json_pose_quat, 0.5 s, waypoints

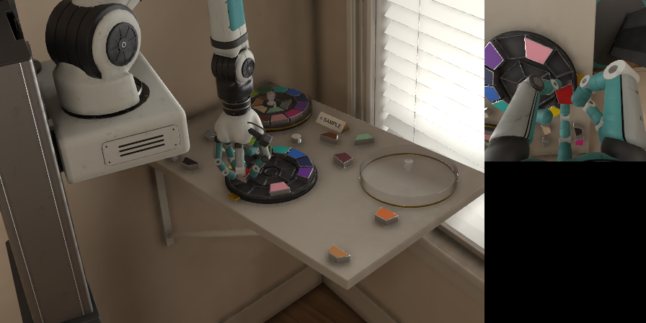R 350 192 57, 0 0 -100, -75 66 0, 32, tips 0 -23 147, 26 -9 108, 14 19 147, -15 20 147, -25 -9 108. Base. Camera -103 -1139 956, 27 80 -53, 93 -37 -8
{"arm": {"position": [0.350, 0.192, 0.057], "rotation": [0.000, 0.412, -0.911, 0.000], "gripper": 0.032, "thumb": [0.000, -0.023, 0.147], "index": [0.026, -0.009, 0.108], "middle": [0.014, 0.019, 0.147], "ring": [-0.015, 0.020, 0.147], "little": [-0.025, -0.009, 0.108]}, "base": [0.000, 0.000, 0.000]}

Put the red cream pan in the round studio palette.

{"arm": {"position": [0.350, 0.188, 0.051], "rotation": [0.001, 0.376, -0.927, 0.000], "gripper": 0.018, "thumb": [0.000, -0.016, 0.144], "index": [0.026, -0.009, 0.109], "middle": [0.011, 0.015, 0.145], "ring": [-0.010, 0.012, 0.143], "little": [-0.026, -0.008, 0.109]}}
